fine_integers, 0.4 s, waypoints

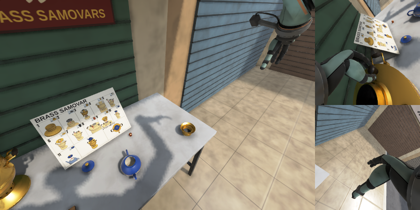R 519 -439 530, 1 0 -100, 50 -87 1, 81, tips 13 -10 103, 18 89 104, 3 90 105. L 433 591 246, 1 0 -100, -92 38 0, 29, tips 12 -19 104, 20 -60 106, 6 -60 105. Base. Camera 132 -8 689, 77 -9 -63, -10 -99 1
51935,-43918,53031,30296,8116,75,8060,1262,-1036,10329,1783,8899,10428,340,8963,10528,43307,59060,24604,-17405,26109,-55,2871,1244,-1864,10435,2008,-6025,10565,556,-5966,10498,0,0,0

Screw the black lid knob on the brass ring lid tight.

51968,-43911,53015,30303,8118,83,8060,1258,-1031,10331,1784,8896,10429,337,8961,10529,43132,58925,24574,-17380,26150,-49,1786,1244,-2364,10435,2009,-5297,10518,556,-5466,10498,-9,8,1
